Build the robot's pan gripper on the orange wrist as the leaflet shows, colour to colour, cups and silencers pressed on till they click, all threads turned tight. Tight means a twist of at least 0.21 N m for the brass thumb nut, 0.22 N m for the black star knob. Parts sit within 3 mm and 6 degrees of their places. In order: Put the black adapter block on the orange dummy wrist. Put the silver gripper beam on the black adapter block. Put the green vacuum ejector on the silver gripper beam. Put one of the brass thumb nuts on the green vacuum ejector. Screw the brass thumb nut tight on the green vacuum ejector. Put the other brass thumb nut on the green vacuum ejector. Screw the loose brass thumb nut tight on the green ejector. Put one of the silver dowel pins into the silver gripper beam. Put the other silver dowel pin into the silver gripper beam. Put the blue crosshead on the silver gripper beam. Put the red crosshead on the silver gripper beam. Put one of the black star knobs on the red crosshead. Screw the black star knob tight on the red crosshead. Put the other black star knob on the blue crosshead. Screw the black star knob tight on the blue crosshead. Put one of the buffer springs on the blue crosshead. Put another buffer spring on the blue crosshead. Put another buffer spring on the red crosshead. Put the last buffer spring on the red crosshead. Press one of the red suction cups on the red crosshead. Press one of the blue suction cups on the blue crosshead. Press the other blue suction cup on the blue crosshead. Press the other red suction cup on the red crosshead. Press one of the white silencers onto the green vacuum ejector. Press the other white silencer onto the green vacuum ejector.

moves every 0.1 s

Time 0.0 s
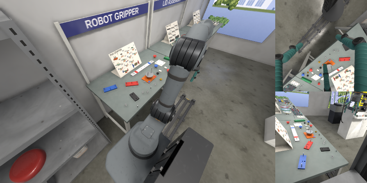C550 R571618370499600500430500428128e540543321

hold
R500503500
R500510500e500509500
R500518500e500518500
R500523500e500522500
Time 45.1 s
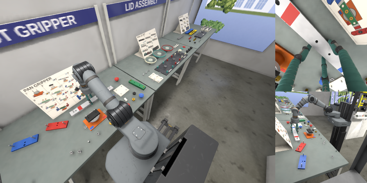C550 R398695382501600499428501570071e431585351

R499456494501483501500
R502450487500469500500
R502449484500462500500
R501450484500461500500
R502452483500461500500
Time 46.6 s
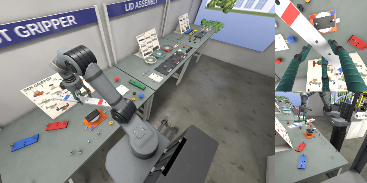C550 R401654356500600501490501400071e447555330

R503501483500461499500
R503501482499462499500
R503501483499463500500
R502501485499466500500
R502501488500472499500
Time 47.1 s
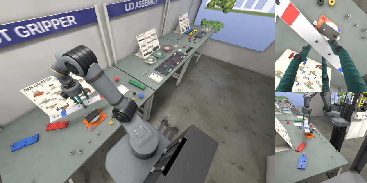C550 R402656347500600500559500419071e449554327

R502501491500477499500
R501502494500483500500
R502504495499492500500
R502506495
R501503497500500499500
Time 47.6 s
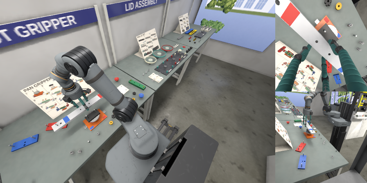C550 R402660344500600500574500433071e449554326

hold
R500496499500500500500
hold
hold
hold
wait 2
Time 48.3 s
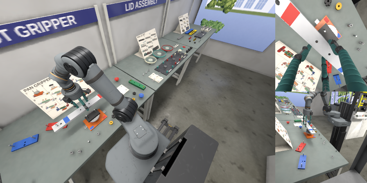C550 R402660344500600500574500433071e449554326

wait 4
R502497500
hold
R501497499
hold
R502497498
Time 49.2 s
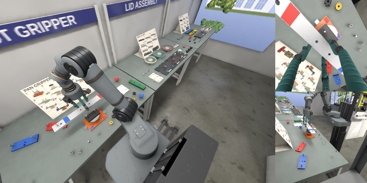C550 R402660344500600500574500433071e449554326

R512499491
R521501484
R521502484
R514503489499500499500
R507505495
